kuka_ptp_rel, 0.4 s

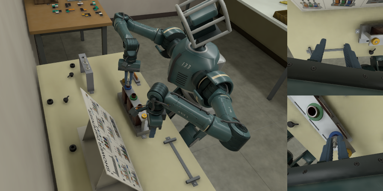R joints 103 41 -86 124 -78 83 19, 358 -82 172, 9 19 -98, 91 -42 0, 12. L joints 118 63 -96 109 109 -104 31, 400 291 231, 0 -1 -100, -30 -95 0, 44. Torso joints 292. Base. Camera 724 798 995, -34 -64 -69, -92 39 9

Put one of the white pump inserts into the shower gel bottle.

R: PTP_REL {A1 0.20, A2 -0.16, A3 -0.06, A4 0.22, A5 -0.36, A6 0.14, A7 0.35}
R: GRIP(34.9)
